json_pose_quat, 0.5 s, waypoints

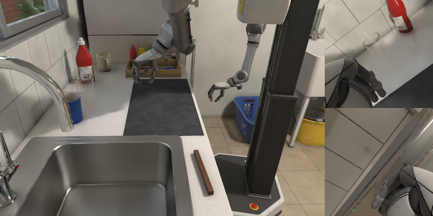R 179 -300 662, 26 0 -97, 97 1 26, 15, tips 16 35 135, 25 66 135, 7 66 135, -11 66 131. L 499 282 1005, 1 -2 -100, -98 -18 0, 30, tips 15 -28 134, 26 -74 136, 6 -74 135, -11 -43 71. Base. Camera 252 1232 1400, 16 -87 -47, -98 -18 0
{"right": {"position": [0.179, -0.300, 0.662], "rotation": [0.094, 0.699, 0.703, 0.092], "gripper": 0.015, "thumb": [0.016, 0.035, 0.135], "index": [0.025, 0.066, 0.135], "middle": [0.007, 0.066, 0.135], "ring": [-0.011, 0.066, 0.131]}, "left": {"position": [0.499, 0.282, 1.005], "rotation": [0.004, 0.769, -0.639, 0.009], "gripper": 0.030, "thumb": [0.015, -0.028, 0.134], "index": [0.026, -0.074, 0.136], "middle": [0.006, -0.074, 0.135], "ring": [-0.011, -0.043, 0.071]}, "base": [0.000, 0.000, 0.000]}

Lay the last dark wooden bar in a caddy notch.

{"right": {"position": [0.179, -0.300, 0.663], "thumb": [0.016, 0.035, 0.134], "middle": [0.006, 0.066, 0.135], "ring": [-0.011, 0.065, 0.131]}, "left": {"position": [0.435, 0.464, 0.996], "rotation": [0.004, 0.766, -0.643, 0.002], "index": [0.026, -0.073, 0.136], "ring": [-0.011, -0.044, 0.071]}}
